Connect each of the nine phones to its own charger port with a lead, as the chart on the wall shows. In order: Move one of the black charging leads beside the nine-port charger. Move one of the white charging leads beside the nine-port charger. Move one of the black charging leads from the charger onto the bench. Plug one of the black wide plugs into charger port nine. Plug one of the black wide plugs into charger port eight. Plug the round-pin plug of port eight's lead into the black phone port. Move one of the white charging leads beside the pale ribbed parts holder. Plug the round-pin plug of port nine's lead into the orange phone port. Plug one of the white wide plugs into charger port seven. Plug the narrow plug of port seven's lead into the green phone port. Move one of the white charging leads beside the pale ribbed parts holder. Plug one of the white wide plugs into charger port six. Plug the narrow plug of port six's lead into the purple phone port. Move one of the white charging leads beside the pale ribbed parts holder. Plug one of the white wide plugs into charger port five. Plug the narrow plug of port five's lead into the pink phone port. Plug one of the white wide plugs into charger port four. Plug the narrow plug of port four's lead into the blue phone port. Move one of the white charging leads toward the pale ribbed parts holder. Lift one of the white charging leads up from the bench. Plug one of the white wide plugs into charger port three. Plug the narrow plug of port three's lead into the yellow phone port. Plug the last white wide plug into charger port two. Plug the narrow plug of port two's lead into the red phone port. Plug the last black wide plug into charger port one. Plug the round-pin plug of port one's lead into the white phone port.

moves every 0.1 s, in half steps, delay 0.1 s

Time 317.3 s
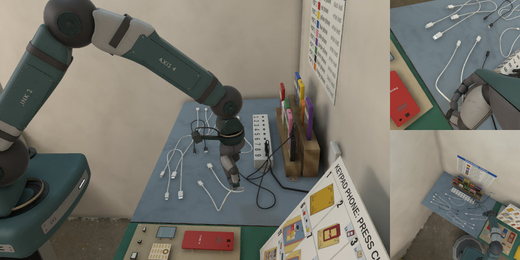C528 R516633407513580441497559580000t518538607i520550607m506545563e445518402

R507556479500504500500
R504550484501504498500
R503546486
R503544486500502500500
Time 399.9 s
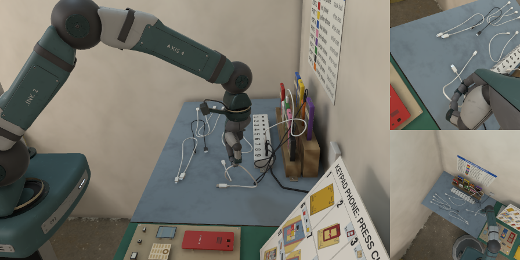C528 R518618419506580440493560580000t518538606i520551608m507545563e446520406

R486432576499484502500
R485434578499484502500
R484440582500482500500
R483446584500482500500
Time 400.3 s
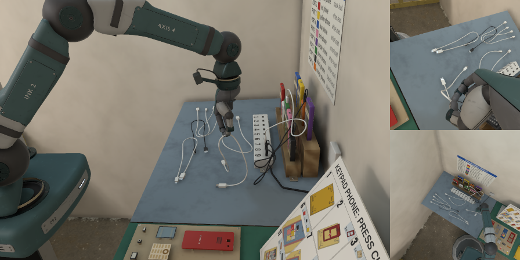C528 R516604435512580441483560578000t518538606i520551608m507545563e440517412

R487456579500484500500
R489466573500486500500
R488474571500486500500
R486478570500486500500
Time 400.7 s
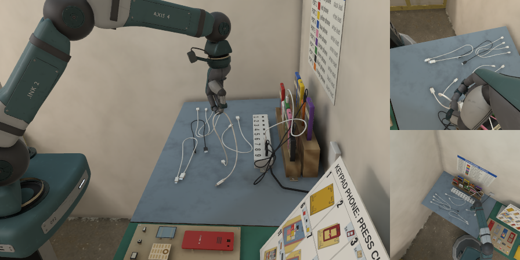C528 R513596452519580443474560576000t518538606i520551608m507545563e438517418

R488480571500486500500
R488484571500486500500
R488484571500486500500
R488484571500488500500
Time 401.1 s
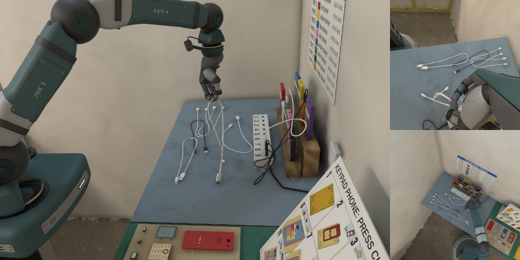C528 R511592466525580445467560573000t518539606i520551608m507545563e438520424

R489484569500488500500
R491488559500490500500
R495500517500496500500
R502510475500504500500
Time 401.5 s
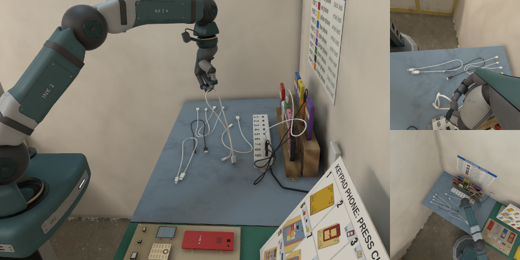C528 R509589480529580447461560570000t518539606i520551608m507545563e439526432

R506514448500508500500
R506516444500510500500
R505518446500510500500
R505518446500510500500
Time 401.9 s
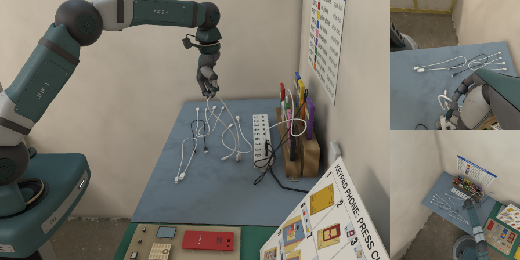C528 R509592470526580446465560572000t518539606i520551608m507545563e438523428

R507518442500510500500
R506520438500510500500
R507522431500512500500
R507524430500514500500
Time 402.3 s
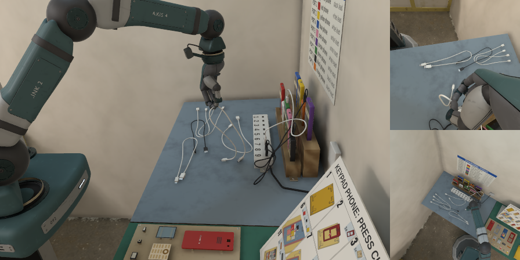C528 R510596459522580444470560574000t518539606i520551608m507545563e437519422

R507526431500514500500
R507530431500514500500
R508536428500514500500
R508542423500516500500
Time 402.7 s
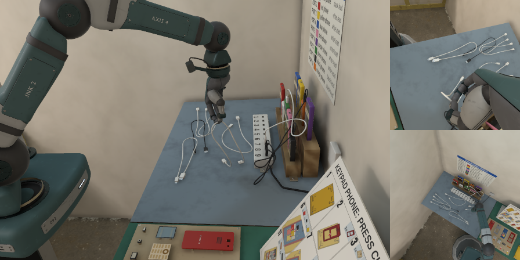C528 R512601445517580442477560577000t518539606i520551608m507545563e437516416

R509548421500516500500
R508554423500516500500
R508560428500516500500
R508564432500514500500
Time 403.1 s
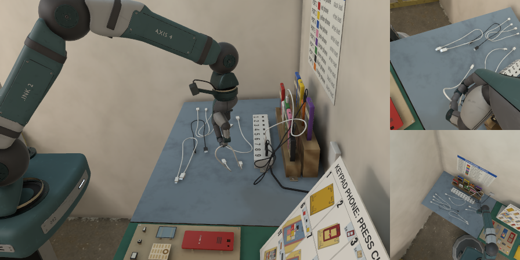C528 R513613427509580440487560579000t518539606i520551608m507545563e440516410

R506568438500514500500
R505570440501514498500
R505572446501512498500
R503572450500510500500
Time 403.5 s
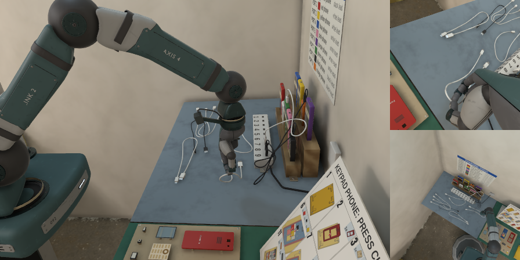C528 R514627414503580440496560580000t518539606i520551608m507545563e445519406

R504574458500510500500
R504572463500508500500
R501562470500506500500
R501550477501504498500
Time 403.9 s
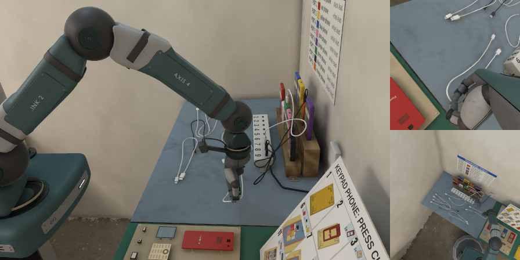C528 R515642405499580440500560580000t518539606i520551608m507545563e452525403

R501544481501504498500
R501540483500504500500
R502526490
hold
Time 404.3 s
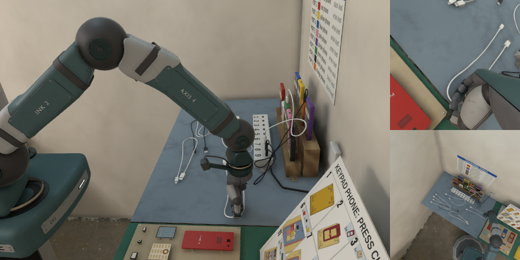C528 R515651401497580440503560580000t518539606i520551608m507545563e456530401

hold
R500502500
Rt500503498i500499498m500499503
Rt500496501i499507500m500499506
Rt500491501i498513500m500498508
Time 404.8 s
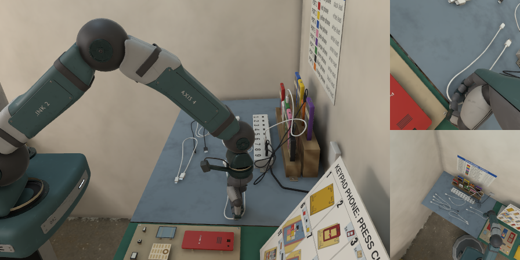C528 R515651401497580440503560580000t518538606i520551608m507545563e457531401

Rt500490502i498514501m500499508
Rt500493501i497515502m500500506
Rt500498499i497514503m500500502
Rt500500499i497515504m500501502
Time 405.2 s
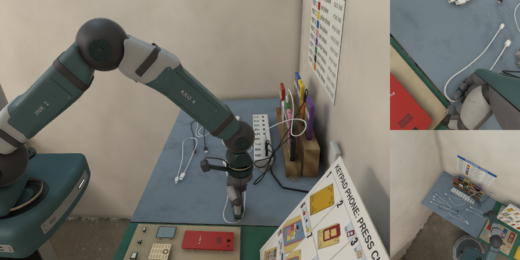C528 R515651401497580440503560580006t518529607i519557605m507543573e457530401

R501504503i497515504
R499498502i497515505
R499488502i497514505
R499476502i497512504
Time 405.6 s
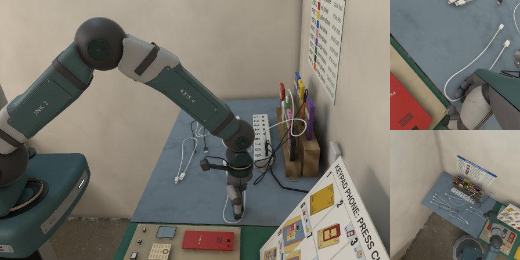C528 R515650401497580440503560580010t518529606i518564606m507544575e456530401

R501464503500502500500i498507502
R503456510500512496500i500496500
R502460520502522490500i501491498
R503476536504538484500i502491498
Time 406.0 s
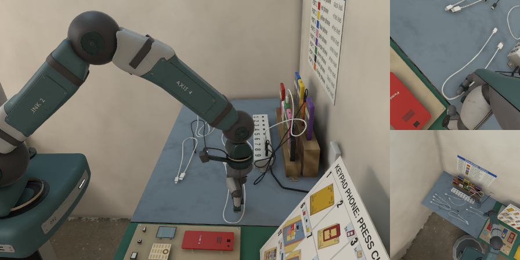C528 R516643402496580440506560580015t518529606i516574610m507544575e453526401

R503492545508552480500i501494498
R505502552512560477500
R503504555517562475500
R502502557521562476500
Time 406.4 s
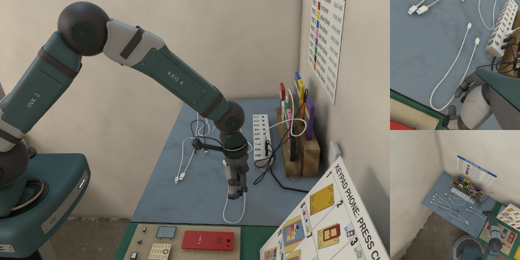C528 R516641411488584447540553575010t518529606i518565608m507544575e449522403

R502502557524560478500
R504504558528560479500
R502504557533560479500
R501504556534558480500
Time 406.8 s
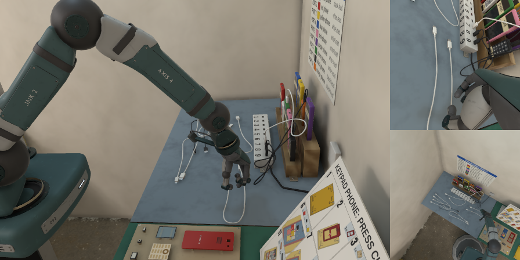C528 R517642423484593468576532556010t518529606i518565608m507544575e446520406

R501504556537556483500
R502504557541554484500
R502504557543552485500
R501504556547550487500
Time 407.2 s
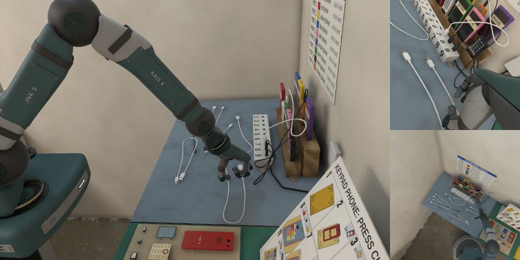C528 R518643435489599500596511526010t518529606i518565608m507544575e444519408

R501506556550548488500
R501506555549544490500
R501508550549538492500
R502504542542530493500
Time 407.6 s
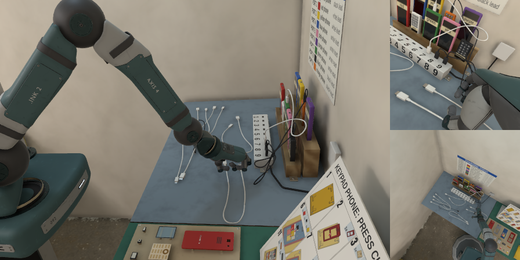C528 R518644448503594534600499493010t518529606i518565608m507544575e445521412

R500504532534522497500
R501502520520512499500
hold
hold
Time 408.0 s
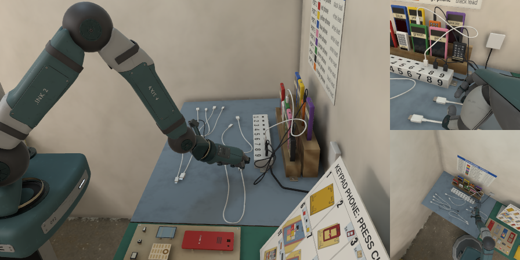C528 R519644456513583554597500476010t518529606i518565608m507544575e447524416

R500500500500500500500
R502502501t500497500i500503500
R513510512
R525520523501498498500
R530526527501496498500
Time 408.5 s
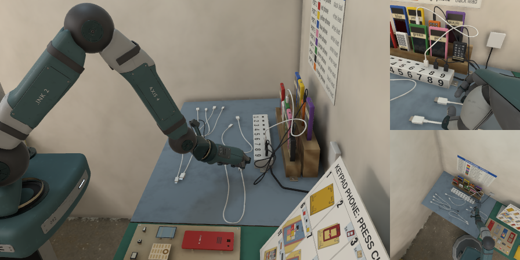C528 R520645457513583555597501476013t518527606i518567608m507544575e448525416

R527526524
R518524514500498500500
R508522506
R504520502
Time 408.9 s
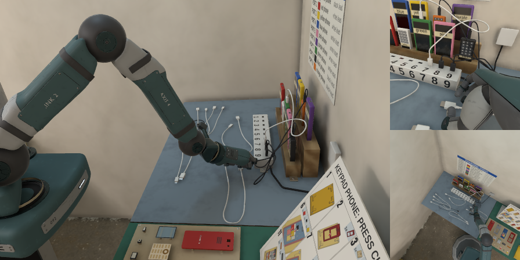C528 R525650462512583555598500478014t518526607i518568608m507544575e452531419

R500520500
R500514500
hold
hold
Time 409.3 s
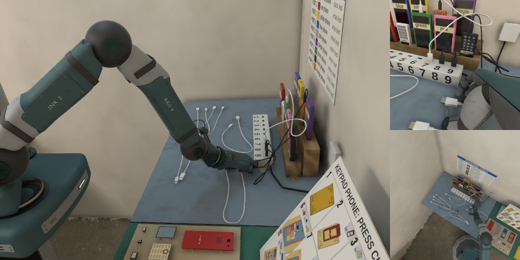C528 R526654462512583555598500478014t518526607i518568608m507544575e454534420

hold
Rt500505500i500495500
hold
Ri500495500
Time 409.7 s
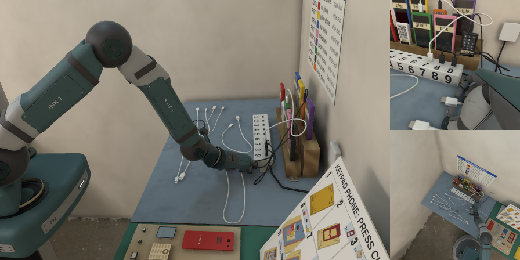C528 R526654462512583555598500478011t518528606i517565608m507544575e454534420

Ri501495500
Rt500501500i501495500
Rt500502500i501495500
Rt500503500i500498500
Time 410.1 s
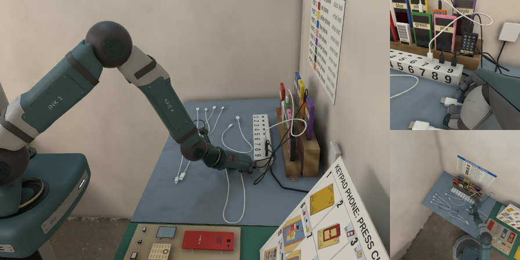C528 R526654462512583555598500478005t518531607i518560608m507544575e454534420

Rt500501499i500498499m500500499
Rt501504497i501495496m500500497
Rt501507496i502492495
R500496500i501493496m500500497
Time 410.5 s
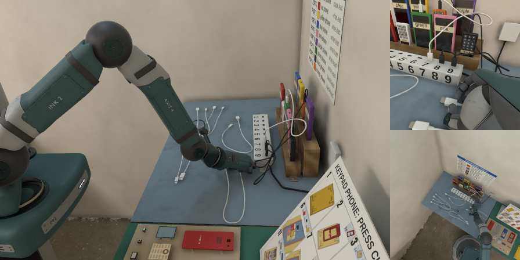C528 R526654462512583555598500478004t518532606i519559607m507544573e454534420

R500488500t500508496i501491496m500500497
R500480500m500500497
R500474500m500500497
R500466500m500500497
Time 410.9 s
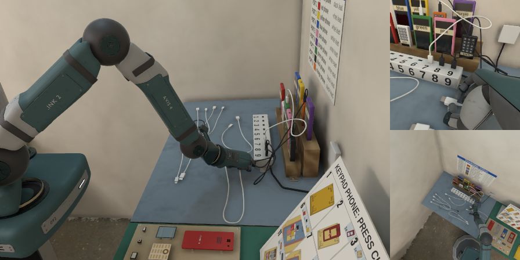C528 R526651462512583555598500478003t519533606i518559608m507544569e453533420

R500458500
R498462499m500500497
hold
R500496500m500500497
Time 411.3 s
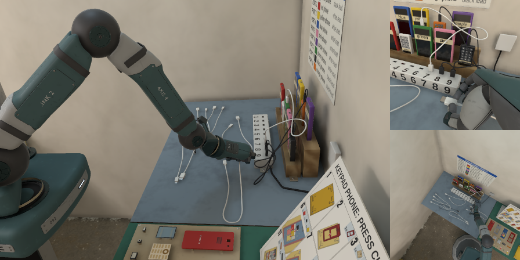C528 R526644462513583555598500478003t519533606i518559608m507544566e449528418

hold
hold
R503486503495494496500t500512493i503486492m500501499
R508474506490488494500t501517490i504482489
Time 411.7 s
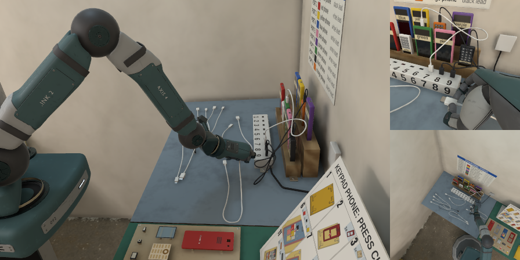C528 R526644462512583555598500478003t519533606i518559608m507544564e449527418

R513474512483482489500t501518489i504482488
R515484515480478485500t501519489i504481488
R517492518477476482500
R517492518477474482500
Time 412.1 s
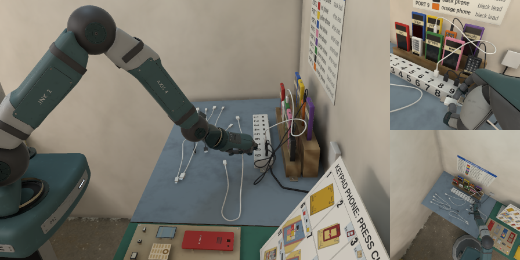C528 R529640464513588546599489493004t519533607i518558608m507545563e448526418

R515490517477474482500
R516488519477476482500
R516490519477476482500
R514490519476476484500
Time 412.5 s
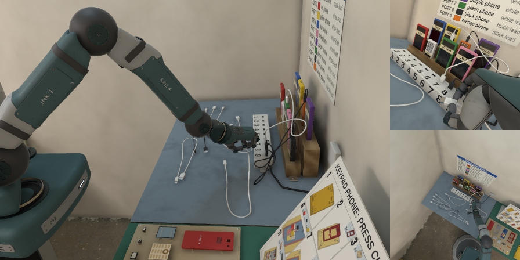C528 R532638467518593533596477513004t519533607i519558608m507545563e448527419

R513490521477476482500
R513490521477476482500
R513492521477476482500
R511492520477476482500
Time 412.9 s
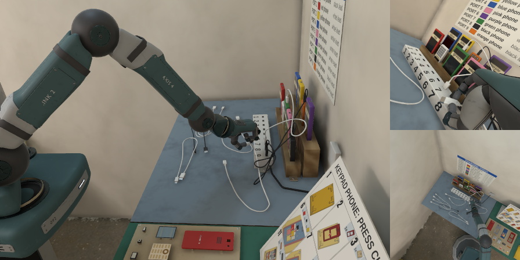C528 R535636471525595521589469534004t519533607i519558608m507545563e448528421

R511490522477476482500
R511490522477476482500
R512490522476476479500
R511492522476476479500
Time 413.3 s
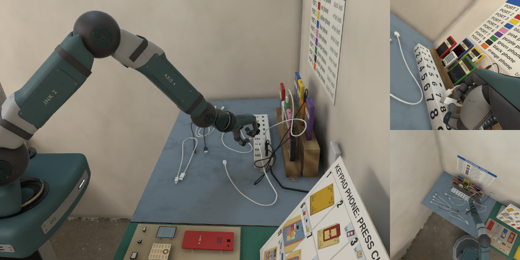C528 R538634475535593510577466554004t519533607i519558608m507545563e448529423

R508492523478478480500
R508494523478478480500
R508494523476478479500
R508492523476478479500
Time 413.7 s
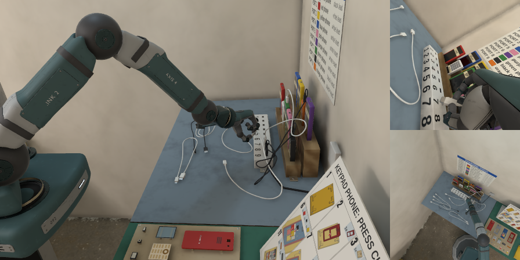C528 R541633479547588501562466571004t519533607i519558608m507545563e448530425

R506492522476478479500
R506494522476480479500
R505496524476480479500
R505496524476480479500
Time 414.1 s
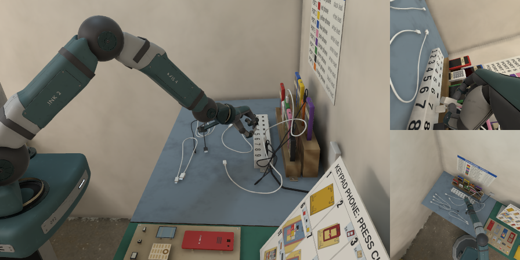C528 R543631483560580494545472585004t519533607i519558608m507545563e448532427

R505496524477480477500
R506494522477480477500
R504496521477480477500
R504498521477480477500
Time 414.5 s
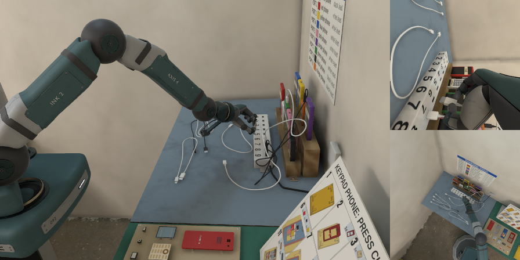C528 R545630488573568491529482594004t519533607i519558608m507545563e448534430

R504500521477482477500
R507500520477482477500
R517506516480486481500
R529514510485492485500
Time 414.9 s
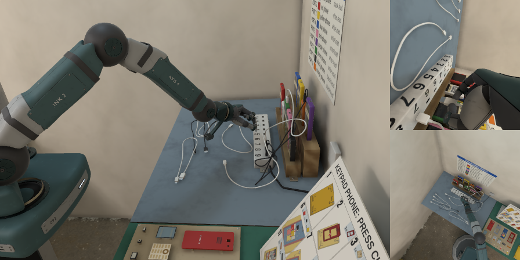C528 R546629492584554491514495599004t519533607i519558608m507545563e449537432

R533522503
R529524497497500497500
R519526497
R510524497t500519488i504481487
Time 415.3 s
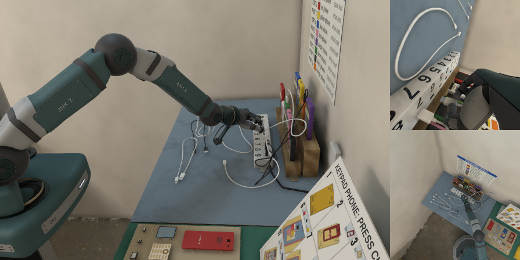C528 R553633493587549489512499599004t519533607i519558608m507545563e452543434

R503516499
Rt501520488
R498500499500500500500
hold
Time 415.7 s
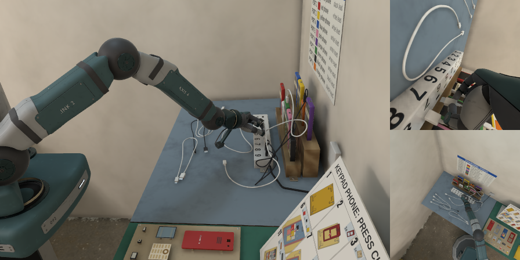C528 R553636492587549489513499599004t518533607i518558609m507545563e454546434

R500500500
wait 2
R499504502
R500508504499500502500
R501510503
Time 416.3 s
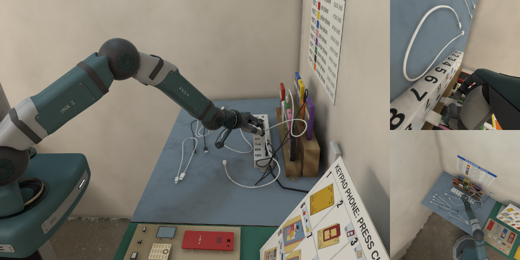C528 R553637493587549489513499599004t518533607i518558609m507545563e454546434

R500510500
R500508500
R500508500
R500508500
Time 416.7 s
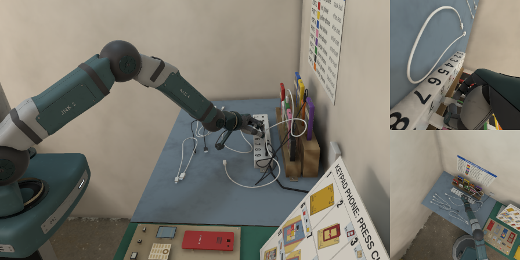C528 R553638493586549489513500599004t518533607i518558609m507545563e454547435

hold
hold
R500508500
R501510498
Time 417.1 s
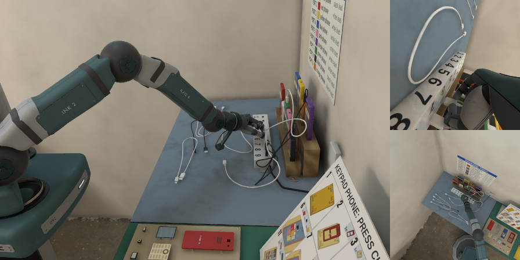C528 R553639493586549489513500599004t518533607i518558609m507545563e454548435

R501514498
R501514498
R499516497
hold
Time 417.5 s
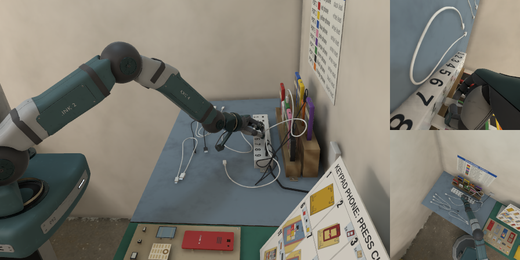C528 R553639493586549489513500599004t517533607i518558609m507545563e454548435

R501514498
R501514498
hold
hold
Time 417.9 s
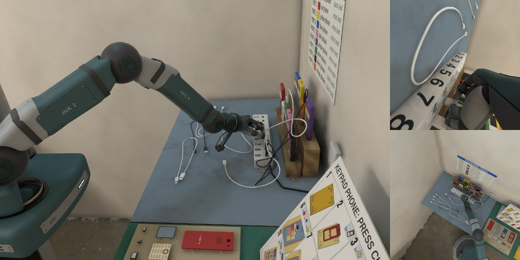C528 R553640493587549489513500599003t516533607i518559609m507545563e455549435

R500508500t502510495i502489494
R500506500t501500500i500499500
Rt500497500i500502500
Rt500495502i499504500
Rt500495500
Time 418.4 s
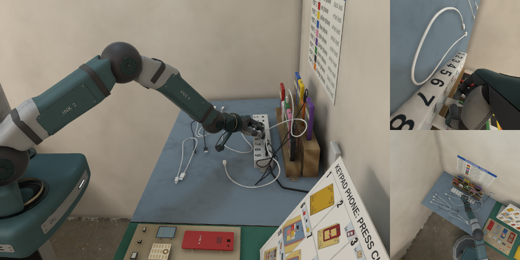C528 R553640493586549489513500599004t515533606i518559609m507545563e455548435

Rt501497501
Rt501497500i500501500
R502498501
R502492501
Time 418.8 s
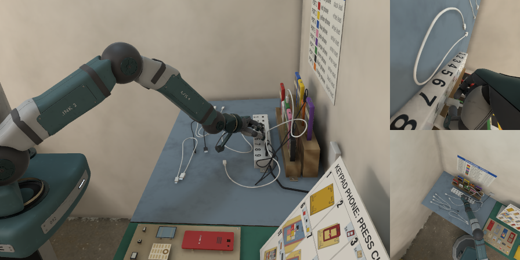C528 R553640493586549489513500599009t516530606i518563609m507545563e455549435

R503482499
R503478497t499498501
R503478499
R500486500t499500500
